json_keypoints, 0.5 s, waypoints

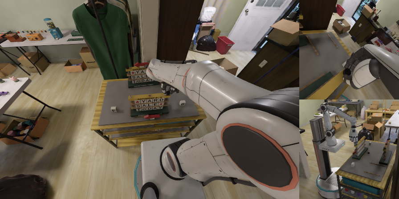R 476 -36 252, 0 1 -100, 43 -90 -1, 20, tips 22 46 176, 34 88 177, 9 88 178, -15 61 79, -31 60 72. Base. Head -6 53. Camera 14 148 798, 60 -6 -80, -11 -99 0
{"arm": {"points": [475.7, -37.1, 372.1, 466.8, -18.2, 252.2, 484.4, -54.6, 252.0], "thumb": [22.0, 46.1, 176.1], "index": [33.8, 87.8, 177.3], "middle": [9.0, 87.7, 177.8], "ring": [-14.8, 61.1, 79.1], "little": [-31.4, 59.7, 71.9]}, "base": [0.0, 0.0, 0.000], "head": [-0.107, 0.924]}

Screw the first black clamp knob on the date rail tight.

{"arm": {"points": [478.2, -37.3, 372.1, 483.4, -26.1, 252.1, 469.8, -47.8, 252.2], "thumb": [22.5, 59.1, 172.2], "index": [32.3, 81.8, 175.4], "middle": [8.5, 80.7, 174.4], "ring": [-14.7, 60.9, 79.1], "little": [-30.5, 59.3, 72.3]}, "base": [-0.2, -0.1, 0.000]}
